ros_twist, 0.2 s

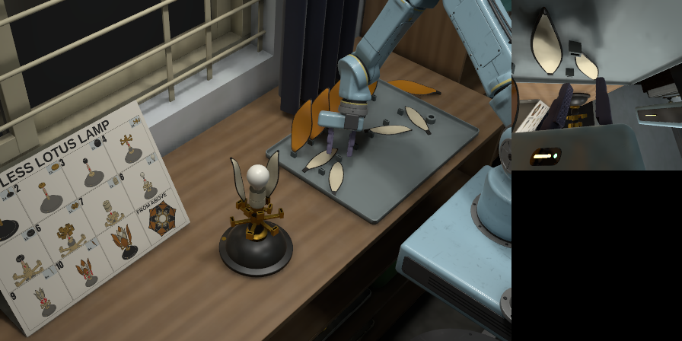R 484 -34 60, -26 41 -87, -84 -54 0, 37. Base. Camera -202 1042 1139, 50 -55 -67, -73 -69 2

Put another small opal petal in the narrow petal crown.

twist: {linear: {x: -0.004, y: 0.003, z: -0.016}, angular: {x: 0.00, y: 0.00, z: 0.00}}
gripper: {position: 0.037}
cmd_vel: {linear: {x: 0.000, y: 0.000}, angular: {z: 0.00}}
